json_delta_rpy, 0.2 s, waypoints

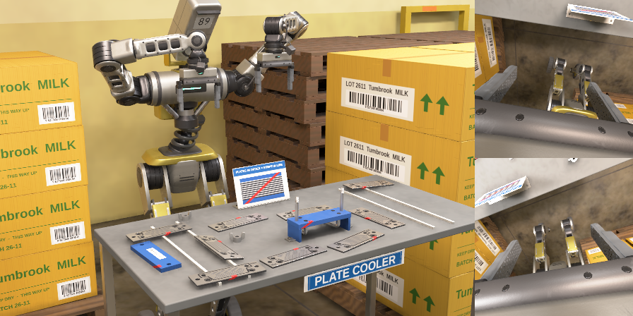R 398 -69 328, 0 0 -100, 0 -100 0, 110. L 337 228 359, 1 0 -100, 2 -100 0, 110. Base. Camera 2249 -702 658, -90 37 -25, 38 92 -2

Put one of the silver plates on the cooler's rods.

{"right": {"position": {"x": -0.2, "y": 0.2, "z": 0.1}}, "left": {"position": {"x": 0.3, "y": 14.3, "z": 3.0}, "rotation": {"roll": -0.3, "pitch": -1.1, "yaw": 2.5}}}
